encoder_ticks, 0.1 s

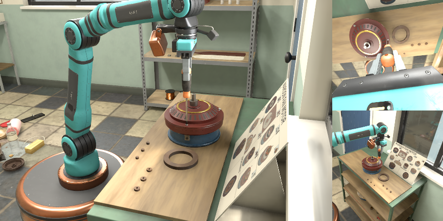R joints 27 11 69 0 100 152, 673 -319 282, 0 0 -100, 1 -100 0, 31. Base. Camera 832 -1323 620, -21 89 -41, 98 21 -4
2361,2170,2830,2046,3189,3779,31,0,0,2048

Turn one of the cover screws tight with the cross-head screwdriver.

2361,2173,2820,2046,3197,3755,0,0,0,2048
